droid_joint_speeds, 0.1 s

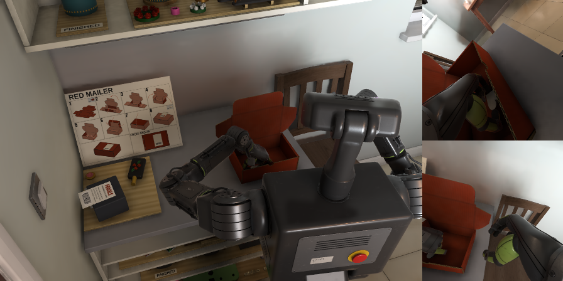R joints 43 33 -19 116 47 -90 46, 518 -161 983, 9 41 -91, 100 -1 10, 40, tips 15 20 124, 24 74 125, 6 74 125, -10 40 66, -22 39 60. L joints 55 29 -64 91 68 -66 -30, 494 54 781, 9 13 -99, -19 97 11, 27, tips 16 -17 107, 17 -75 106, 6 -45 64, -10 -41 58, -22 -41 52. Torso joints 364. Base. Camera -445 299 1794, 75 -6 -66, -11 -99 -3

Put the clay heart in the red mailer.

[0.00, 0.00, 0.00, 0.02, 0.00, -0.01, 0.01, 0.59, 0.000, 0.000, 0.000, 0.000, 0.000, 0.000, 0.000, 0.000, 0.000, 0.000, 0.000, 0.000, 0.000, 0.000, 0.000, 0.15, 0.04, 0.07, 0.16, 0.09, -0.19, 0.13, 0.69, 0.000, 0.000, 0.000, 0.000, 0.000, 0.000, 0.000, 0.000, 0.000, 0.000, 0.000, 0.000, 0.000, 0.000, 0.000, 0.000, 0.000, 0.000, 0.00]
